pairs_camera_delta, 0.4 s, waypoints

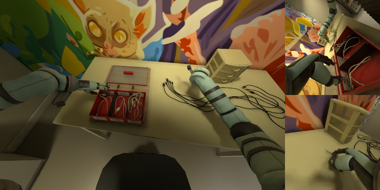R 344 -80 675, -19 19 96, 97 -11 21, 0, tips 27 65 79, 24 93 102, 5 34 54. L -222 -19 497, 6 24 97, -97 25 0, 47, tips 17 -20 105, 18 -73 106, 3 -86 105. Base. Head 2 44. Camera 532, -1 -55 -84

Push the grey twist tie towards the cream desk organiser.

R: position x=+18 y=-1 z=+2 rotation rx=-0.1 ry=-0.2 rz=+0.1 thumb thumb_x=+0 thumb_y=+1 thumb_z=-1 index index_x=+0 index_y=+0 index_z=+0 middle middle_x=+0 middle_y=+0 middle_z=+0 | L: position x=+0 y=+0 z=+0 grip=-1 thumb thumb_x=+0 thumb_y=+0 thumb_z=+0 index index_x=+0 index_y=+0 index_z=+0 middle middle_x=+0 middle_y=+0 middle_z=+0 | base forward=+0 left=+0 turn_left=+0.0 | head pan=-0.1 tilt=-0.1
